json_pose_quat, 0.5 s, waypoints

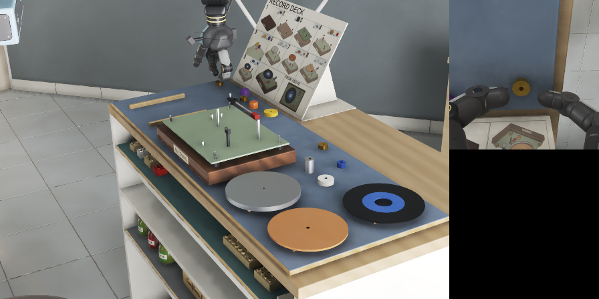R 728 455 39, 0 1 -100, -16 99 1, 35, tips 0 -30 158, 30 125 157, 0 28 160, -30 122 159. Base. Camera 290 -1661 795, 19 89 -42, 97 -22 -4
{"arm": {"position": [0.728, 0.455, 0.039], "rotation": [0.001, -0.082, 0.997, 0.006], "gripper": 0.035, "thumb": [0.000, -0.030, 0.158], "index": [0.030, 0.125, 0.157], "middle": [0.000, 0.028, 0.160], "ring": [-0.030, 0.122, 0.159]}, "base": [0.000, 0.000, 0.000]}

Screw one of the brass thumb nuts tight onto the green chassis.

{"arm": {"position": [0.728, 0.453, 0.016], "rotation": [0.003, -0.082, 0.997, 0.001], "gripper": 0.026, "thumb": [0.000, -0.025, 0.158], "middle": [0.000, 0.023, 0.160], "ring": [-0.030, 0.124, 0.157]}}
